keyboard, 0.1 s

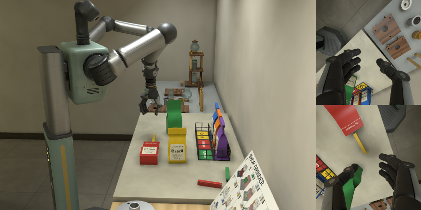R -48 651 1786, -2 100 0, -90 -1 44, 51, tips 0 -35 145, 23 34 146, 0 34 147, -23 33 146. L -51 547 2223, 0 100 0, 75 0 66, 38, tips 0 29 145, 23 -27 146, 0 -27 147, -23 -27 147. Base. Camera 821, 0 32 95, 100 1 0

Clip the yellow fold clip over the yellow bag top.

R> d4 f22 s13 q6 j1
